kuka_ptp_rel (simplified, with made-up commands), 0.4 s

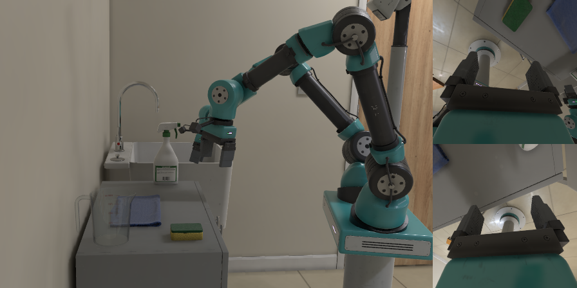R joints -6 37 105 -32 28 34, 679 -217 129, 26 12 -96, -3 -99 -13, 92. L joints -2 16 113 -25 48 59, 542 334 252, 12 -4 -99, 65 -75 11, 92. Camera 401 1678 529, 10 -98 -17, -99 -11 4

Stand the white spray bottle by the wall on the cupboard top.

R: PTP_REL {A1 4.86, A2 -4.69, A3 5.44, A4 -2.21, A5 0.28, A6 -16.35}
L: PTP_REL {A1 6.92, A2 -6.68, A3 3.58, A4 1.27, A5 3.88, A6 -21.22}
